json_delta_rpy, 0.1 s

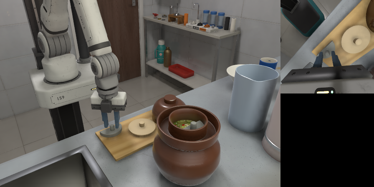R 439 74 852, -1 0 -100, 59 80 -1, 28. Camera 1068 -143 1336, -77 41 -49, 49 87 -4

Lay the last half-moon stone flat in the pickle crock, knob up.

{"arm": {"position": {"x": 0.0, "y": 0.0, "z": -1.1}}}
